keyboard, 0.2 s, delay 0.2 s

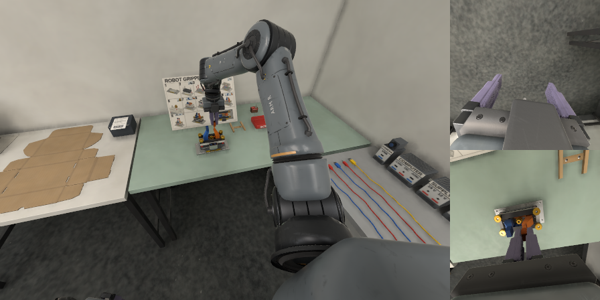R -53 480 700, 0 100 0, 97 0 23, 11. L -321 670 1, 0 100 0, 10 0 99, 94. Base. Head -84 44. Camera 1445, 0 69 72, 100 0 0

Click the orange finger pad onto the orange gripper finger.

R> f2 x11
